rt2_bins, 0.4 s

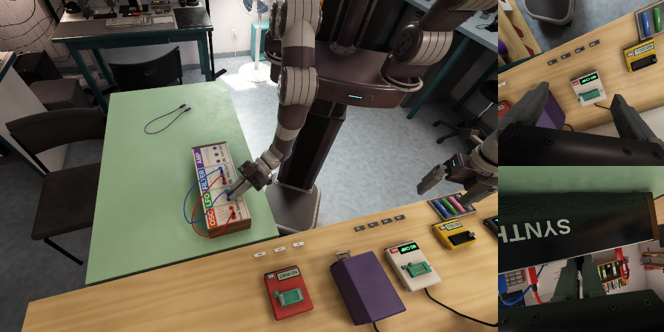R 474 -221 81, 79 -51 -35, 55 84 2, 11. L 389 329 264, 0 0 -100, 0 100 0, 94. Base. Camera 842 -65 765, -59 -16 -79, -32 95 4

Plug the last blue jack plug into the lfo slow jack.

0 129 128 130 128 128 128 254 128 128 128 128 128 128 0 128 128 128
